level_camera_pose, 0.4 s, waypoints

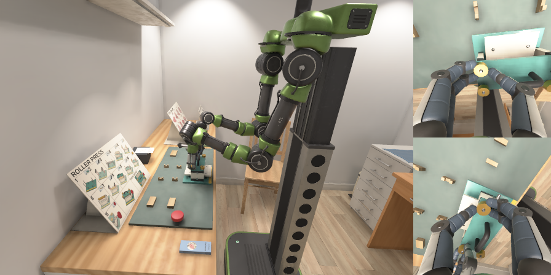R -52 543 1089, -1 100 0, 90 1 43, 17, tips 0 -17 144, 12 15 146, -12 18 147. L -53 544 951, 0 100 0, 23 0 97, 17, tips 0 19 144, 12 -18 147, -12 -12 146. Base. Camera 1510, 1 37 93, 100 -3 0
R487636522499600500590501543017t500500500i500500500m500500500 L487636488500600500523500597017t500500500i500500500m500500500 B500500500

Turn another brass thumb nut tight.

R487631522499600500590501543033t500492500i500511500m500506500 L486631488500600500524500597035t500508501i500493499m500485501
